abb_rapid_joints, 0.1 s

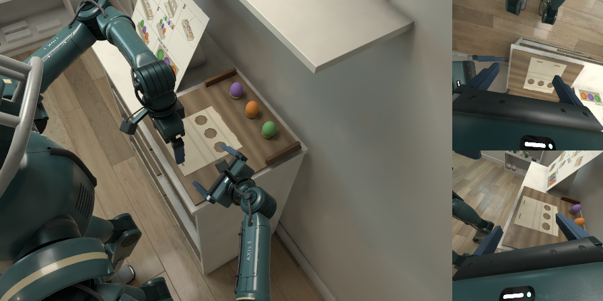R joints 72 53 -80 106 -51 48 -91, 431 -55 183, -5 88 -48, 86 28 42, 110. L joints 105 19 -81 107 -72 98 -89, 352 13 275, 0 0 -100, 0 100 0, 110. Torso joints 379. Base. Camera 205 -461 984, 30 45 -84, 85 -52 2
T_ROB_R: MoveAbsJ [71.5,52.6,-79.7,106.1,-50.8,47.7,-91.1], vmax, fine, tool0;
T_ROB_R: g_MoveTo 110.0;
T_ROB_L: MoveAbsJ [104.8,18.7,-81.2,107.5,-72.4,98.4,-88.8], vmax, fine, tool0;
T_ROB_L: g_MoveTo 110.0;
Set_torso [379.1];
Set_base [0.0,0.0,0.0];

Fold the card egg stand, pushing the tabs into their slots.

T_ROB_R: MoveAbsJ [78.2,48.7,-90.8,104.9,-47.0,41.3,-85.3], vmax, fine, tool0;
T_ROB_L: MoveAbsJ [104.9,18.7,-81.1,107.4,-72.3,98.4,-88.8], vmax, fine, tool0;
Set_torso [378.0];
Set_base [-0.1,0.0,0.0];
